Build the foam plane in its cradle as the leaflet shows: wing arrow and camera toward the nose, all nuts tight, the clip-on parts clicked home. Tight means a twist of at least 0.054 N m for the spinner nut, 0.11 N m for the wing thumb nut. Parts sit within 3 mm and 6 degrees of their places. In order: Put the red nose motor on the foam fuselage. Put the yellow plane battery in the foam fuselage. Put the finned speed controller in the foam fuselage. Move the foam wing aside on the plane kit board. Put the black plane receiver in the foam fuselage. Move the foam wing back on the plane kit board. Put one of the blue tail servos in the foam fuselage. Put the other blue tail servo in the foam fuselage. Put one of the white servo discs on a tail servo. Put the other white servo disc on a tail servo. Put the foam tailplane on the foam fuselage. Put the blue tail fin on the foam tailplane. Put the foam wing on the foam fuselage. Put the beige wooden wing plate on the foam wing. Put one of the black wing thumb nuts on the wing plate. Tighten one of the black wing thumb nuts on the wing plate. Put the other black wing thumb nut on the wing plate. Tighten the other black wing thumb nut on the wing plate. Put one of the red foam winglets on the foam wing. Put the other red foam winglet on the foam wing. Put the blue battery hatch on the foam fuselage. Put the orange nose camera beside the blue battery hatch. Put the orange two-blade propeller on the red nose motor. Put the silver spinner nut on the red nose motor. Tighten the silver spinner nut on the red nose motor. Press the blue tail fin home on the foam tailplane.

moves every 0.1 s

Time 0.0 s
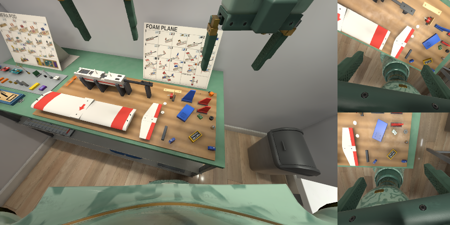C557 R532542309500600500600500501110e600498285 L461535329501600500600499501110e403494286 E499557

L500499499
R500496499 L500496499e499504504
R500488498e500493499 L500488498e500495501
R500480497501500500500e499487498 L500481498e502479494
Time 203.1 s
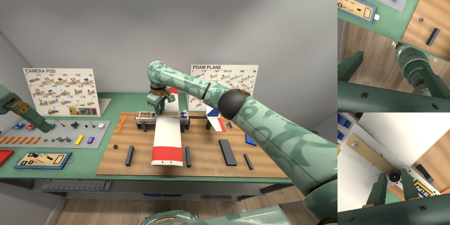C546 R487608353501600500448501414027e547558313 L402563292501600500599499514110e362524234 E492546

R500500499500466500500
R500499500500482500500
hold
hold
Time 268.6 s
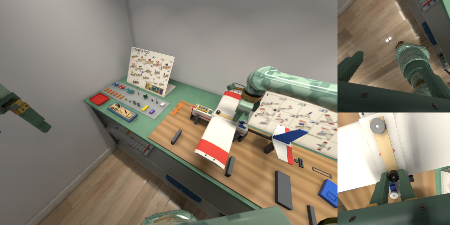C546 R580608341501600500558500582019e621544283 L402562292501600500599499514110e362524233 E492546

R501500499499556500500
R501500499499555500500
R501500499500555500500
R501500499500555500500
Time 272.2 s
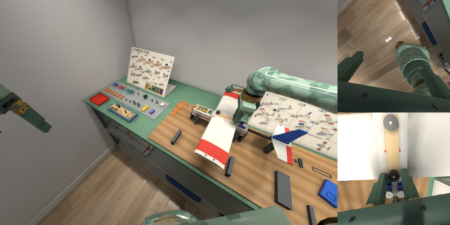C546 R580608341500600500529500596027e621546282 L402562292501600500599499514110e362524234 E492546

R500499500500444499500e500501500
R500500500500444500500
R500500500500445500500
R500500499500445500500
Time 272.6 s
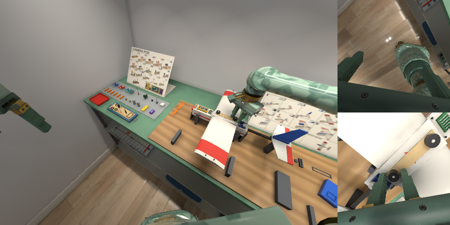C546 R580608341501600499450501587027e621547282 L402562292501600500599499514110e362524234 E492546

R500499499500445500500
R500499500501445500500
R500499500501444500500
R501500499500444500500e500501500
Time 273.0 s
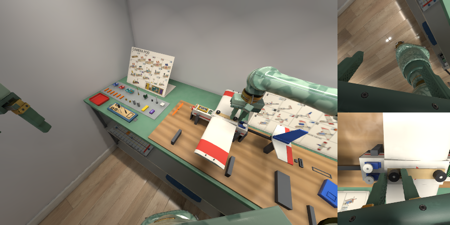C546 R580608341501600500403501523027e621549282 L402562292501600500599499514110e362524234 E492546

R500500499500445500500
R500499500501445500500
R500499500501445500500
R500500500500446500500
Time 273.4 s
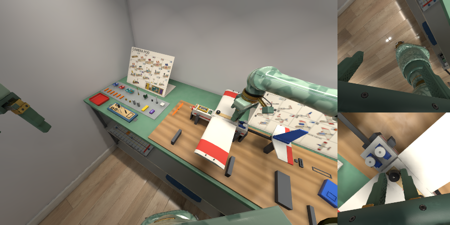C546 R580608341501600500416500445027e621550282 L402562292501600500599499514110e362524234 E492546

R500500499500455500500
R500499500500468500500
R500499499500483500500
hold
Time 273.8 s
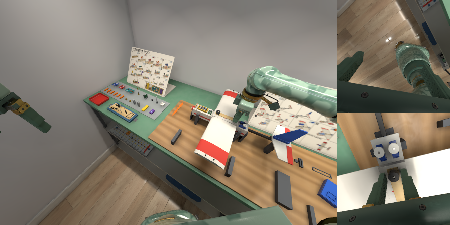C546 R580608341500600499444500417027e621551282 L402562292501600500599499514110e362524234 E492546

hold
R501500500
R501500500500500500487
hold
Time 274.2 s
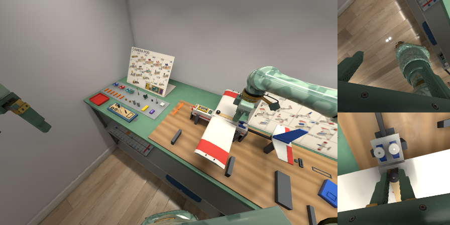C546 R581608341500600499444500417019e621551282 L402562292501600500599499514110e362524233 E492546

hold
hold
R500499499500502500493
R500500500500511500504
R500500500500523500500
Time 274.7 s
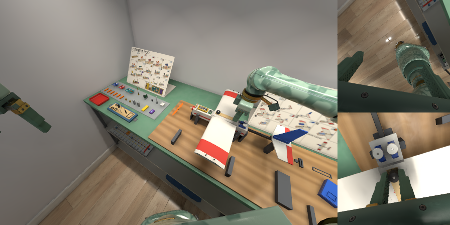C546 R581608341500600499436500424019e621551282 L402562292501600500599499514110e362524234 E492546

R500500500500538500500
R500500499500550500500
R500500499500555500500e500493501
R500500500500555500500
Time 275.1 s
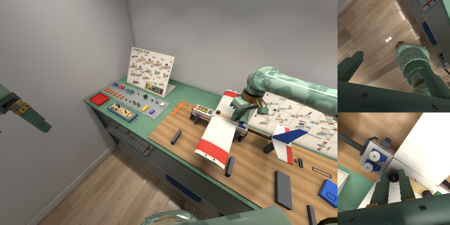C546 R581608341501600500401501485019e621550282 L402563292501600500599499514110e362524234 E492546

R500500500500555500500
R500500500500555500500
R500500500500556500500
R500500500500556500500
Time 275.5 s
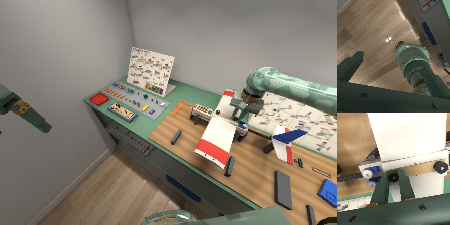C546 R580608341501600500421501562019e621548282 L402563292501600500599499514110e362524234 E492546

R501500499500555501500
R501500499500555501500
R501500499499556500500
R501500499499556500500
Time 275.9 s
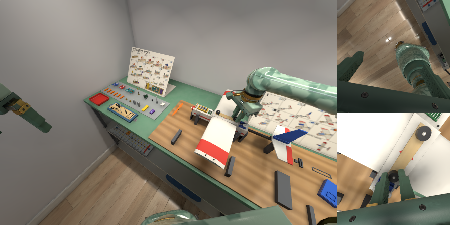C546 R580608341501600500491500600019e621547282 L402563292501600500599499514110e362524233 E492546

R501500499500555500500e500493501
R501500499500555500500
R501500499499556500500
R501500499499556500500
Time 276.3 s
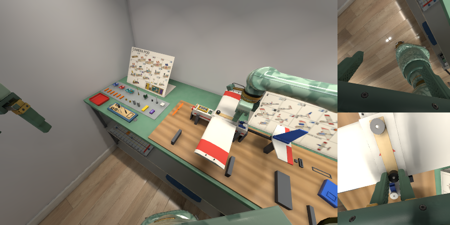C546 R580608341501600500566499575019e621545283 L402563292501600500599499514110e362524233 E492546

R501500498500556500500
R501500498500555501500
R501500498499555501500
R501500498499555501500
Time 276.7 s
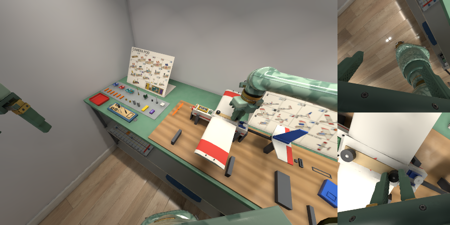C546 R580608341501600500600499504019e621544283 L402563292501600500599499514110e362524233 E492546

R501500498499556500500
R500500499500556500500e499494502
R500500499500556500500
R500500499500555500500
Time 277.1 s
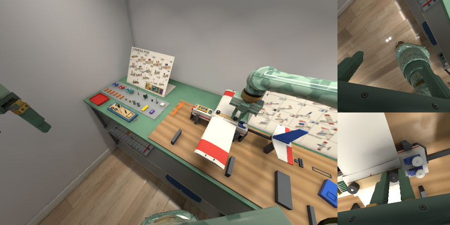C546 R580608341501600500571499430019e621541283 L402562292501600500599499514110e362524233 E492546

R500500499500556501500
R500500499500554501500
R500500499500544500500
R500500499500532500500
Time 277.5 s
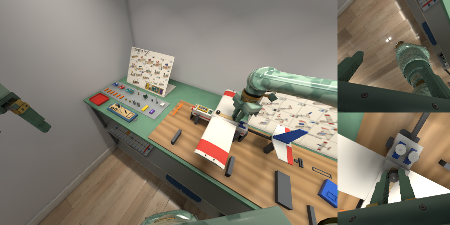C546 R581608341501600500509500400019e621540283 L402562292501600500599499514110e362524233 E492546

R500500499500517500500
R500500499500506500500
hold
hold
R500500500500500500510
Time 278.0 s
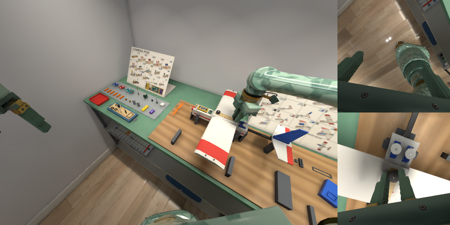C546 R581608341501600500499500400019e621540283 L402562292501600500599499514110e362524233 E492546

R500500500500500500508
hold
hold
R500500499500497500500
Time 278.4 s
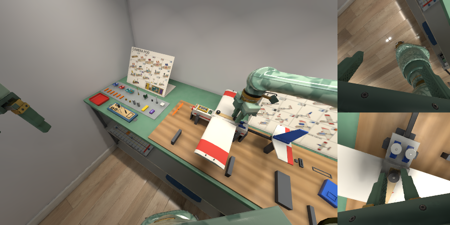C546 R581608341501600500499500400027e621540283 L402562292501600500599499514110e362524233 E492546

R500500499500487500500
R500499500500474500500
R500499500500459500500
R500499500500449500500e500500500
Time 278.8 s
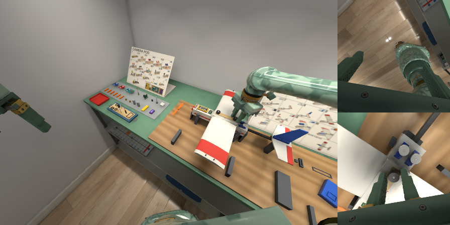C546 R580608341501600500535499406027e621541283 L402562292501600500599499514110e362524233 E492546

R501500499500445500500
R500499500500445500500
R500500499500445500500
R500500500500444500500
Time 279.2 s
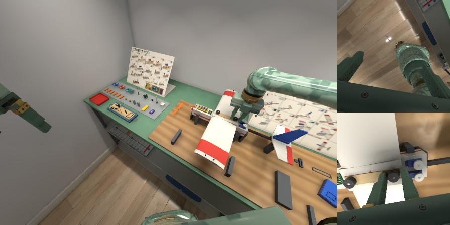C546 R580608341500600500592499460027e621542283 L402562292501600500599499514110e362524234 E492546

R500500500500444499500
R500499500500445499500
R500499499500445500500
R500500499500444500500
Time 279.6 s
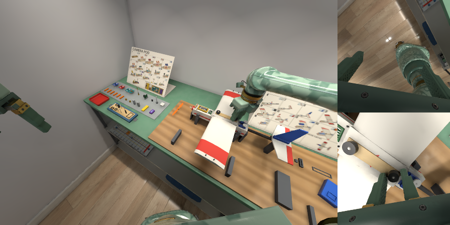C546 R581608341501600499592499539027e621544283 L402562292501600500599499514110e362524233 E492546

R500500499500444500500e500500500
R500499500500445500500
R500499500501445500500
R500500500501445500500
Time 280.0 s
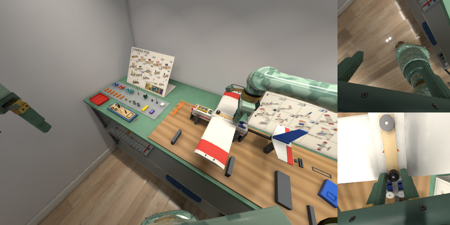C546 R581608341501600500534500594027e621545283 L402562292501600500599499514110e362524233 E492546

R500500500500445500500
R500499500500445500500
R500499499500444500500
R500500499501444500500
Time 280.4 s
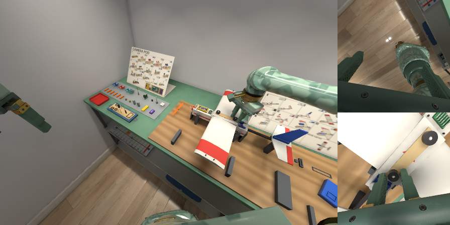C546 R581608341500600499455501589027e621547282 L402562292501600500599499514110e362524233 E492546

R500500500501444500500
R500500500500445499500
R500499499500445499500e500501500
R500499499500444500500
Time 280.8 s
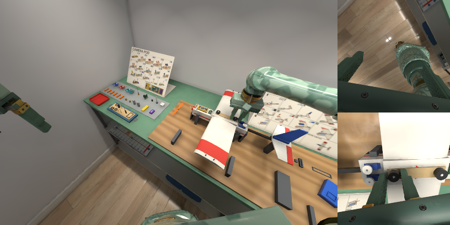C546 R580608341501600499404501529027e621548282 L402562292501600500599499514110e362524233 E492546

R501499500500444500500
R500500500501445500500
R500500500501445500500
R500499499500448500500
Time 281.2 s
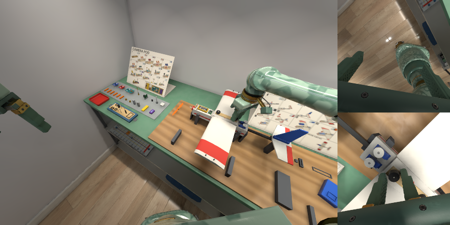C546 R580608341501600500414501450027e621550282 L402562292501600500599499514110e362524233 E492546

R500499499500458500500
R500500499500471500500
R501500500500486500500
R500500500500496500500
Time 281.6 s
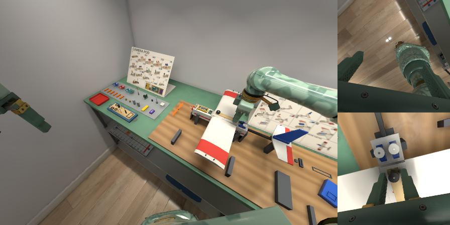C546 R581608341501600500444500417027e621551282 L402562292501600500599499514110e362524233 E492546

hold
hold
R500499499500500500487
hold
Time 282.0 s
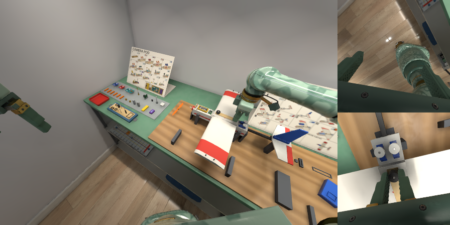C546 R580608341501600500445500417018e621551282 L402562292501600500599499514110e362524233 E492546

hold
hold
R501499500500504500495
R501500500500515500500
R500500500500528500500e500494501
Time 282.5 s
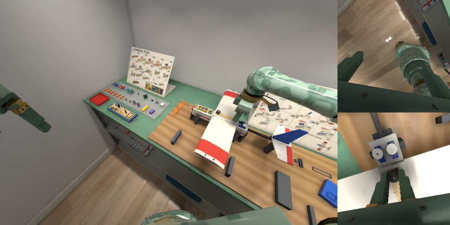C546 R581608341501600499434500425019e621551282 L402562292501600500599499514110e362524234 E492546

R500500500500544500500
R500499500500555500500
R500499499500559500500
R500499500500559500500
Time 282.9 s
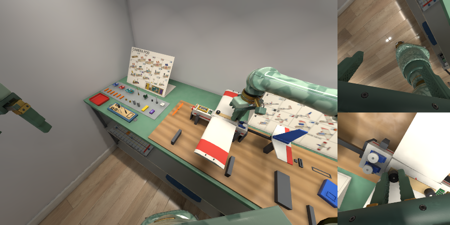C546 R580609341501600500400501494019e621549282 L402563292501600500599499514110e362524234 E492546

R500500500500559500500
R500500500500560500500
R501500499500560500500
R501500499500559500493
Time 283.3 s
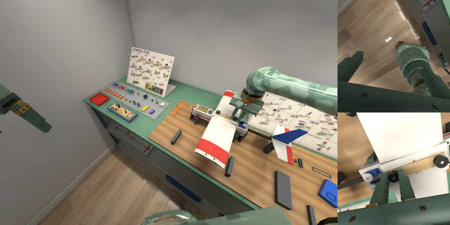C546 R580609341501600500431501572019e621548282 L402563292501600500599499514110e362524234 E492546

R501500499500560500500
R501500500500560500500
R501500499500560501500e500493501
R500500499500559501500
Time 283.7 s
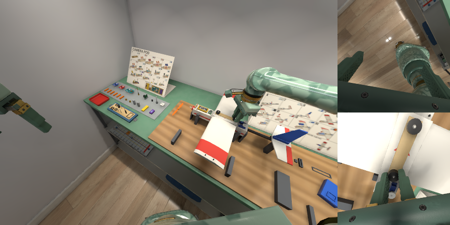C546 R581609341501600500511500599018e621546282 L402563292501600500599499514110e362524233 E492546

R500500499499560500500
R500499499499560500500
R500500500500560500500
R500500500500559501500
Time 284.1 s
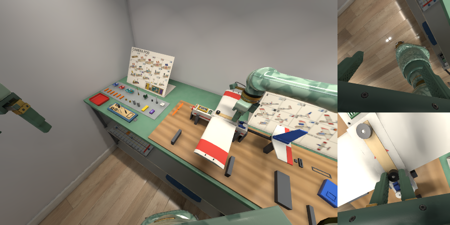C546 R581609341501600500583499556019e621545283 L402563292501600500599499514110e362524234 E492546

R500500500500560501500
R500500500500556500500
R500500500500545500500
R500500500500531500500
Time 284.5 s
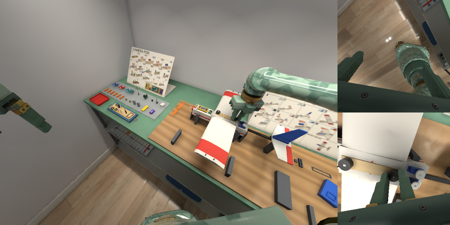C546 R580609341501600499600499492019e621544283 L402563292501600500599499514110e362524234 E492546

R500500500500516500500
hold
hold
R500500500500501500500
hold
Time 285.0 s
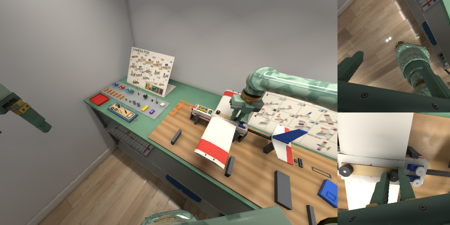C546 R580609341501600499598499478019e621543283 L402563292501600500599499514110e362524234 E492546

R501500500500500500510
R501500500500500500508
hold
R500499499
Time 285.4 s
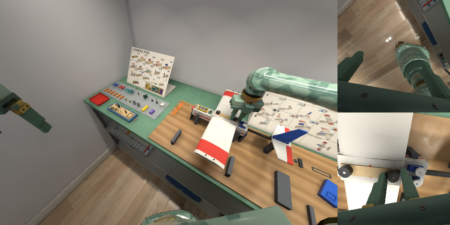C546 R581609341501600499598499478027e621543283 L402563292501600500599499514110e362524234 E492546

R499498499
R500496499
R500493500
R501489500
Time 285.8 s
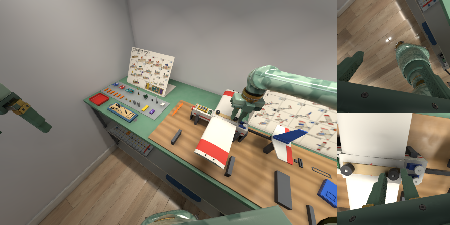C546 R581607341501600499598499478027e621543283 L402563292501600500599499514110e362524234 E492546

R502486500500497500500e501492499
R506486501500491500500
R512488502500483500500
R518492503500474500500
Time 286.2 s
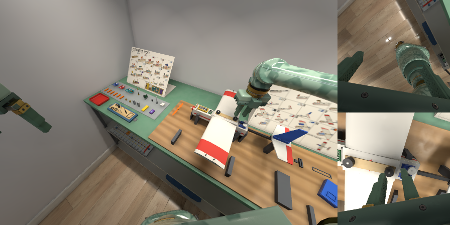C546 R584601342501600499600499496027e622541282 L402563292501600500599499514110e362524234 E492546

R523496505500468500500
R526500505500463500500
R527503506500461500500
R528505506501460500500
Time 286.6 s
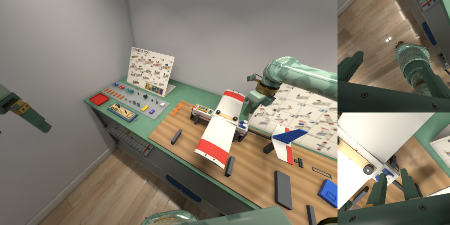C546 R595602344500600499588500548027e624542279 L402563292501600500599499514110e362524234 E492546

R528507506501459500500
R528508506501459499500
R527508505501461499500
R524508505500465499500
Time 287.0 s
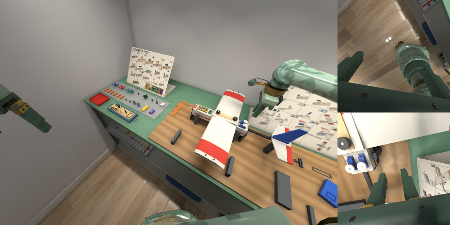C546 R607605347500600499547500588027e625544277 L402563292501600500599499514110e362524233 E492546

R520506504500471499500
R514505503501479499500
R509502501501487500500
R504501500500494500500
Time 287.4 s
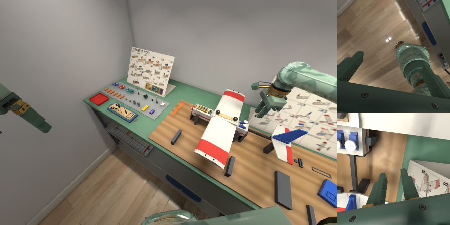C546 R612607348500600500522500598027e625545277 L402563292501600500599499514110e362524234 E492546

hold
hold
hold
B498497495
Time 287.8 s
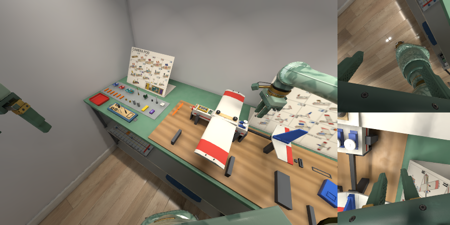C546 R612607348501600499520501598027e625546277 L402563292501600500599499514110e362524233 E492546

B494490484
B489482469
B485474456
B481468446
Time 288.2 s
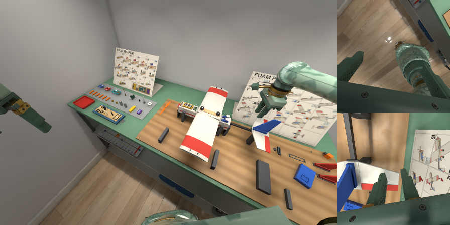C546 R612607348501600499521501598027e622546280 L402563292501600500599499514110e360524231 E492546

B478464439
B476463436
B477464437
R500499499 B479467442
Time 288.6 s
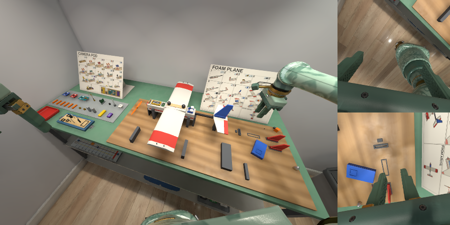C546 R612607348500600499521501598027e624546277 L402562292501600500599499514110e361524234 E492546

B482471451
B487478463
B492487477
hold
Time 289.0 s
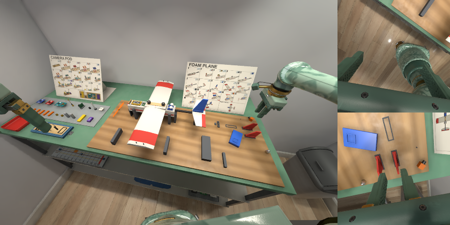C546 R612608348500600499521500598027e623546278 L402562292501600500599499514110e361524233 E492546

hold
hold
hold
hold
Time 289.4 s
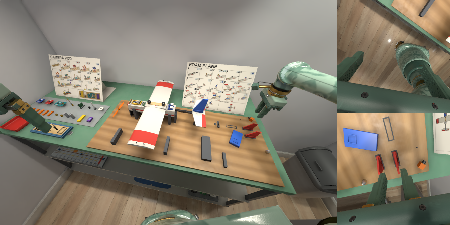C546 R612607348501600499521501598027e624546277 L402562292501600500599499514110e362524234 E492546

hold
hold
R499506501500500500494
R499513501
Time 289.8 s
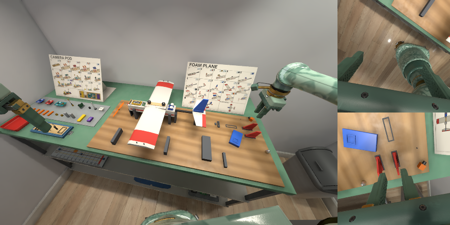C546 R612609348501600499521501598027e624546278 L402563292501600500599499514110e362524234 E492546

R498519502500499500500
R498521503
R498519503
R498515502
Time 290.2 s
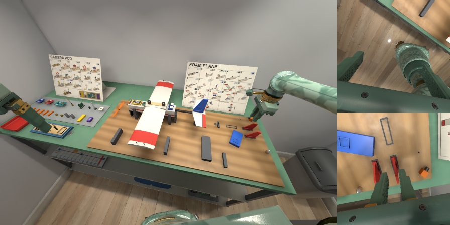C546 R611617349501600499520501598021e623549279 L402563292501600500599499514110e362524233 E492546

R499509500
hold
hold
R500499500
hold
